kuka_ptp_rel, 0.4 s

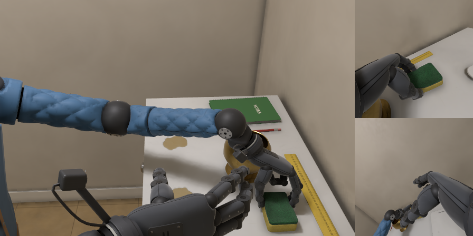R joints 55 18 -4 129 45 -81 84, 560 -127 318, 31 92 -23, 95 -29 12, 96, tips 17 -13 122, 29 106 124, 6 107 125, -18 107 121. L joints 79 12 -48 55 42 -63 35, 776 102 28, 5 -27 -96, -100 0 -5, 52, tips 17 -11 124, 27 -80 125, 6 -80 125, -13 -40 67. Torso joints 247. Camera 508 -513 671, 4 84 -55, 100 -5 0

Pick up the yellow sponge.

R: PTP_REL {A1 0.08, A2 0.00, A3 0.00, A4 0.02, A5 0.01, A6 -0.06, A7 0.04}
L: PTP_REL {A1 0.49, A2 2.05, A3 -1.21, A4 4.13, A5 2.33, A6 -1.46, A7 0.07}
L: GRIP(2.4)
L: SET_thumb({thumb_x 2.3, thumb_y -26.4, thumb_z -6.3})
L: SET_index({index_x -1.6, index_y 16.2, index_z -2.7})
L: SET_middle({middle_x 0.0, middle_y 16.1, middle_z -4.0})
L: SET_ring({ring_x -0.2, ring_y -0.8, ring_z -4.5})
